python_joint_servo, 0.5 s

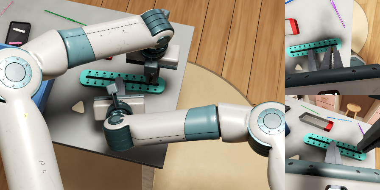R joints 84 -15 -103 85 -146 81 -81, 617 274 33, 77 17 -62, 22 -98 0, 0. L joints 109 29 -121 91 108 -71 54, 629 183 64, 0 1 -100, 0 -100 -1, 7. Torso joints 565. Camera 122 130 1135, 39 6 -92, 15 -99 0
right.servo_j([1.475, -0.260, -1.804, 1.490, -2.547, 1.416, -1.409])
right.gripper.move(0.000)
left.servo_j([1.911, 0.505, -2.108, 1.592, 1.893, -1.233, 0.942])
left.gripper.move(0.007)
torso.move(0.565)

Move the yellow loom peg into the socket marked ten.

right.servo_j([1.461, -0.260, -1.809, 1.470, -2.525, 1.400, -1.424])
left.servo_j([1.890, 0.493, -2.114, 1.634, 1.868, -1.196, 0.998])
left.gripper.move(0.000)
torso.move(0.563)
